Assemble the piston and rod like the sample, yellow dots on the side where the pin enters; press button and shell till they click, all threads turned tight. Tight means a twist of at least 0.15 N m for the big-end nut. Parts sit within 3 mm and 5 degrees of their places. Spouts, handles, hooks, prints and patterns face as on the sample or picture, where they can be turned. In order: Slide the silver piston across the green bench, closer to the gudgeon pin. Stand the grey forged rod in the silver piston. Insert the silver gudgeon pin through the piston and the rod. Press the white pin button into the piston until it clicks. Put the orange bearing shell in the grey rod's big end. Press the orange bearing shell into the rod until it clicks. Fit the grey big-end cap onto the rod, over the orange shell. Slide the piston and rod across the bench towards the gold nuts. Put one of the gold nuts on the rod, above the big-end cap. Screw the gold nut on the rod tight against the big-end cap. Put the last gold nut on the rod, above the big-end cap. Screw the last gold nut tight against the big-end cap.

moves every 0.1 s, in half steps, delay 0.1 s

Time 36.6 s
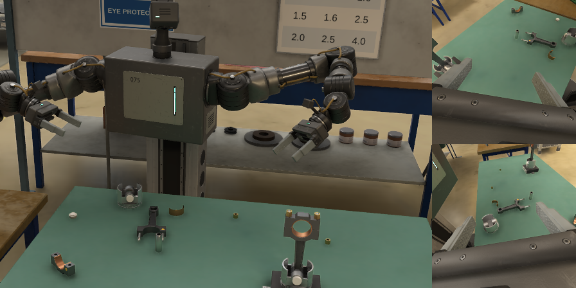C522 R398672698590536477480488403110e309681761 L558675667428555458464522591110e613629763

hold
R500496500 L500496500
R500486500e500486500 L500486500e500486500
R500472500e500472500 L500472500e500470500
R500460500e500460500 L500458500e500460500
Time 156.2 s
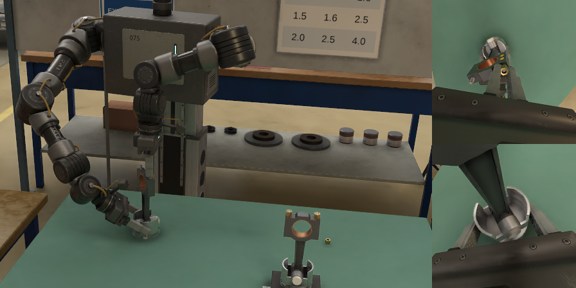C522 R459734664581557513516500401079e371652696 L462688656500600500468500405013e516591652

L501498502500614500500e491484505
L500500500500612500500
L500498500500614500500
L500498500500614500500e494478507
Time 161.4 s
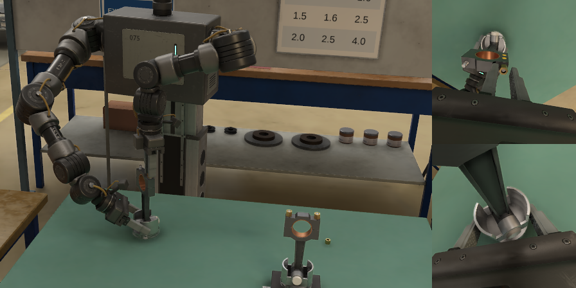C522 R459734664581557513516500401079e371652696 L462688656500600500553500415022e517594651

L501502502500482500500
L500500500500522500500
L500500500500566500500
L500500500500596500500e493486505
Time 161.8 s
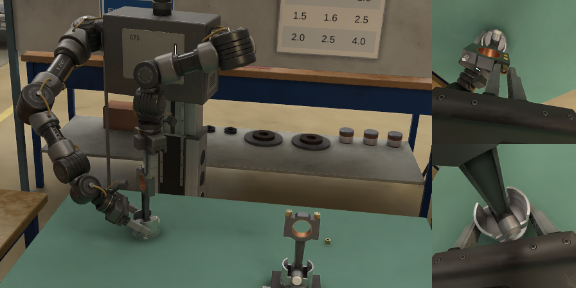C522 R459734664581557513516500401079e371652696 L462688656500600500543500410014e517593652

L500500500500610500500
L500500500500614500500
L500500500498612501500e493482505
L500500500498612501500
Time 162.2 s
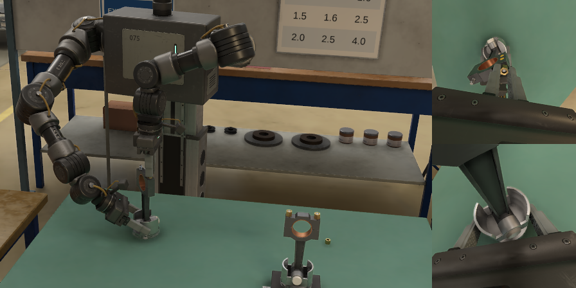C522 R459734664581557513516500401079e371652696 L462688656500600500465500406014e516590653

L500500500500612500500
L500500500500614500500e494480507
L500500500500612500500
L501500502500612500500
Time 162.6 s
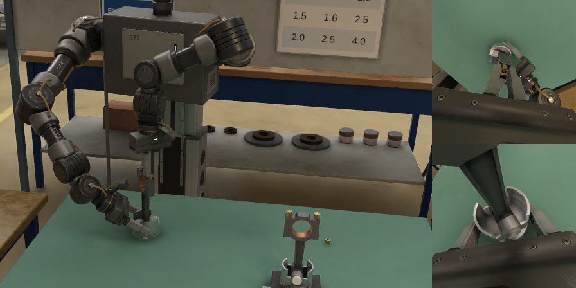C522 R459734664581557513516500401079e371652696 L462688656500600500408500461014e514586654

L499500503500612500500
L500500500500612500500e488484507
L500500500500614500500
L500500500500614500500
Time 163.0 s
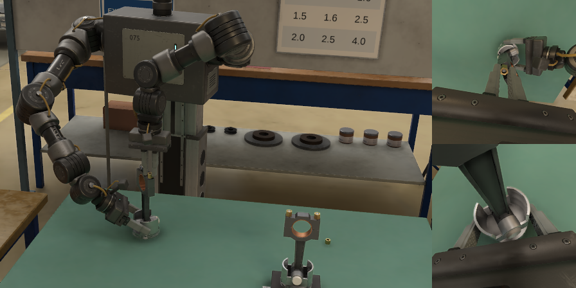C522 R459734664581557513516500401079e371652696 L462688656500600500409500540014e513583655

L500500500500612500500e490482508
L500500500500612500500e497492503
L500500500500612500500
L500500500500612500500
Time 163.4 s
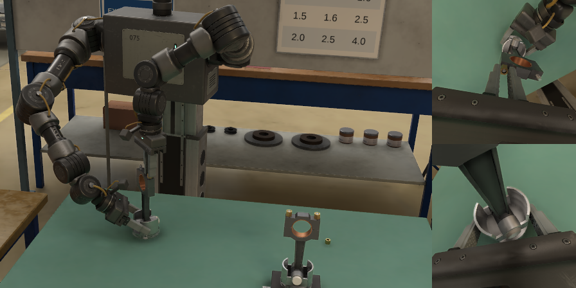C522 R459734664581557513516500401079e371652696 L462688656500600500466500594014e511581656

L500500500500614500500e500498500
L501500502500614500500e507510495
L500500500500612500500
L500500500500612500500
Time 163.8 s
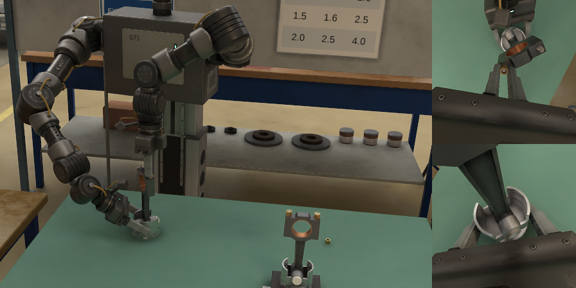C522 R459734664581557513516500401079e371652696 L462688656500600500546500589014e512582656

L500500500500614500500e502502499
L501500502500610500500
L500500500500590500500
L500500500500564500500
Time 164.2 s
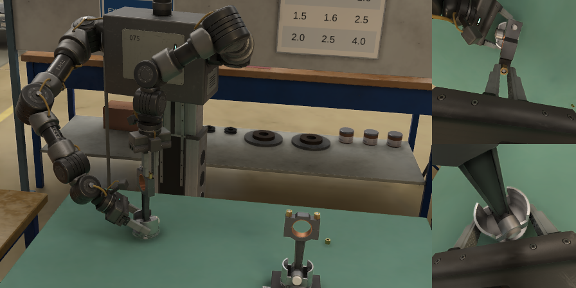C522 R459734664581557513516500401079e371652696 L462688656500600500594500534014e511581656

L500500500500536500500
hold
hold
hold
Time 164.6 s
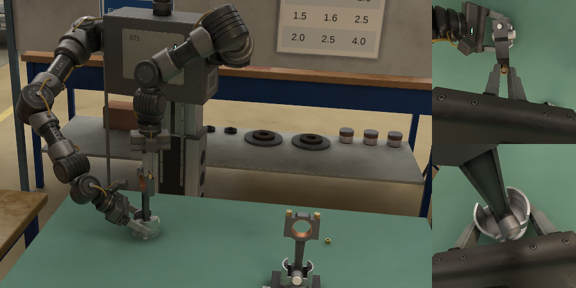C522 R459734664581557513516500401079e371652696 L462688656500600500598500518014e511581656

L500500500500482500510
L501498502500460500507
L501498502500430500500
L500498500500406500500
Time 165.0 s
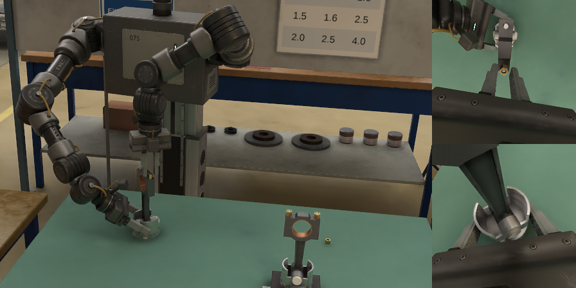C522 R459734664581557513516500401079e371652696 L462688656500600500590500545021e512582656

L500500500500396500500
L500500500500392500500
L500498500500392500500e507510495
L500500500500392500500
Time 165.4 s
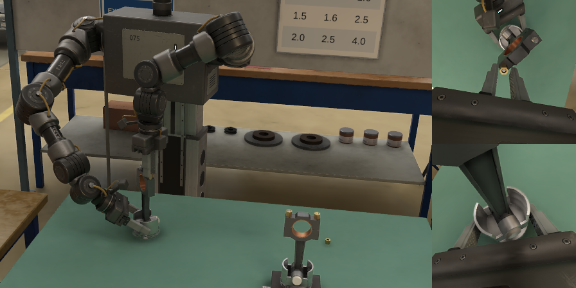C522 R459734664581557513516500401079e371652696 L462688656500600500533500594021e514585654

L498500501500392500500
L499500503500392500500
L500500500500392500500
L500500500500392500500e505510496
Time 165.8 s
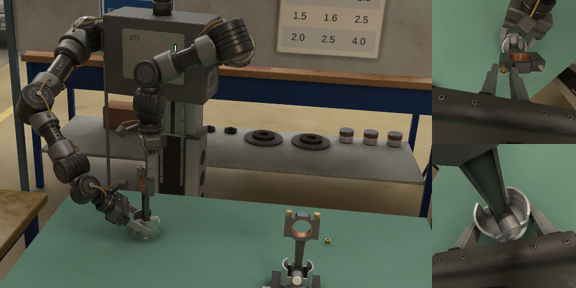C522 R459734664581557513516500401079e371652696 L462688656500600500457500590021e516589653

L500500500500392500500
L501500502500392500500
L501500502500392500500
L500498500500392500500e501514497
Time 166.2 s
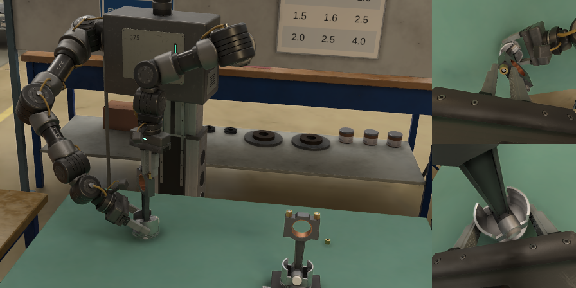C522 R459734664581557513516500401079e371652696 L462688656500600500406500534021e517592652

L500500500500392500500
L500500500502392499500
L500500500500392500500e501512497
L500500500500392500500
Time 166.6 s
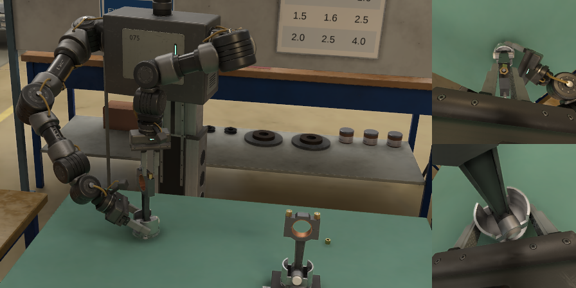C522 R459734664581557513516500401079e371652696 L462688656500600500410500457021e518595651

L499500503500392500500e494494502
L501500502500392500500e497486503
L500500500500392500500
L500502500502396499500
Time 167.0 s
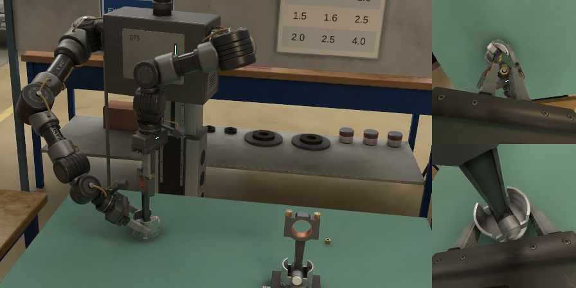C522 R459734664581557513516500401079e371652696 L462688656500600500466500406021e518595651

L500502500502414499500e497506499
L500500500500438500487e495484504
L500498500498482501500
L501500502500522500500
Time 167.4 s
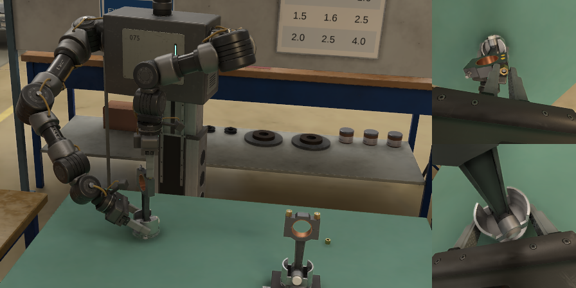C522 R459734664581557513516500401079e371652696 L462688656500600500509500400013e517594652

L500500500500564500500e497486503
L500500500500594500500
L500500500500606500500
L501500502500610500500
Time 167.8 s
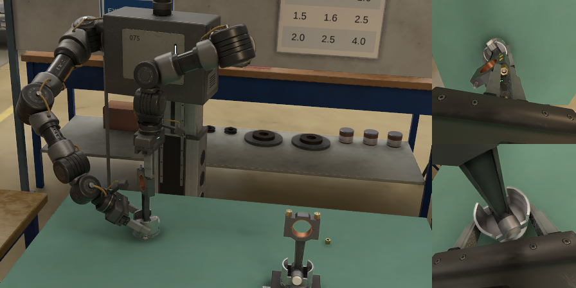C522 R459734664581557513516500401079e371652696 L462688656500600500452500412013e516591652

L501500502500610500500e491482505
L500500500500608500500
L500500500500608500500
L500500500500608500500e490486506
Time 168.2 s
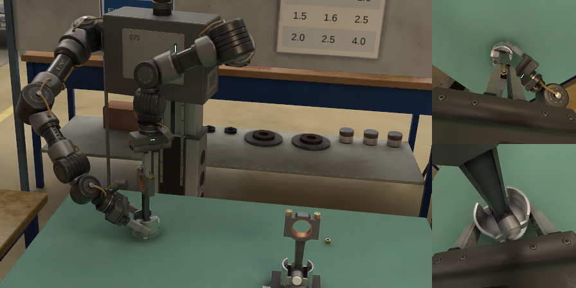C522 R459734664581557513516500401079e371652696 L462688656500600500404500472013e515588653

L500500500500610500500
L500500500500610500500
L500500500500608500500e492480507
L500500500500608500500
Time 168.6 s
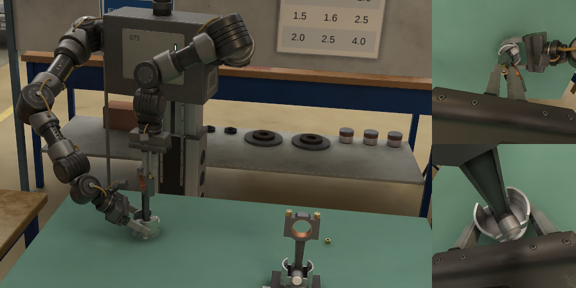C522 R459734664581557513516500401079e371652696 L462688656500600500412500548013e513585655

L501500502500610500500
L501500502500610500500
L500500500500608500500
L500500500500608500500e498498501
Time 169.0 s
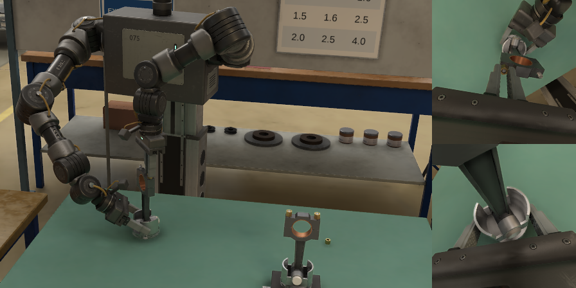C522 R459734664581557513516500401079e371652696 L462688656500600500473500596013e512582656

L500500500500610500500
L500500500500608500500
L500500500500608500500e500500500
L500500500500610500500e505508496
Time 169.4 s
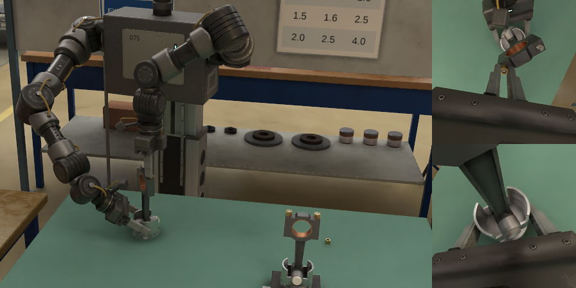C522 R459734664581557513516500401079e371652696 L462688656500600500549500587013e511581656

L500500500500610500500
L500500500501606502500
L501500502500588500500
L499500503500564500500
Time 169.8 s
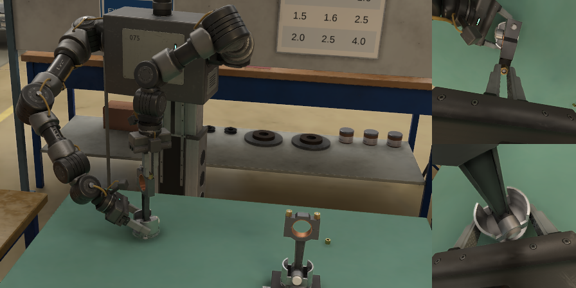C522 R459734664581557513516500401079e371652696 L462689656500600500595500532013e511581656

L500500500500536500500
L500500500
hold
hold
